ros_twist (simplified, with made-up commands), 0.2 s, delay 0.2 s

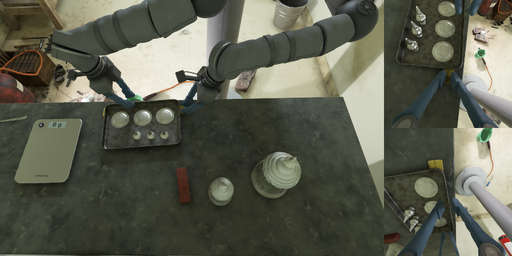R 384 -410 910, -2 25 -97, -100 5 4, 22. L 427 -219 880, -6 -48 -88, -99 13 0, 12. Camera 828 -228 1523, -44 2 -90, 14 99 -4

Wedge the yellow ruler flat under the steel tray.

right_twist: {linear: {x: 0.002, y: -0.002, z: 0.003}, angular: {x: 0.00, y: 0.01, z: 0.01}}
right_gripper: {position: 0.022}
left_twist: {linear: {x: -0.001, y: 0.000, z: 0.005}, angular: {x: 0.00, y: 0.00, z: 0.00}}
left_gripper: {position: 0.012}
